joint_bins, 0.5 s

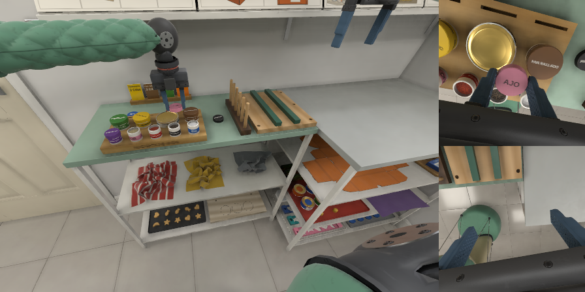R joints 16 119 5 115 125 -96 25, 505 -542 309, 0 0 -100, 0 -100 0, 110. L joints 106 23 -94 103 104 -88 71, 703 -68 104, 1 0 -100, -14 -99 0, 45. Torso joints 482. Base. Camera 138 -32 398, 70 -25 -67, -34 -94 0

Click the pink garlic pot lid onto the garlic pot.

128 128 128 128 128 128 128 255 129 169 125 161 125 127 120 82 128 128 128 128
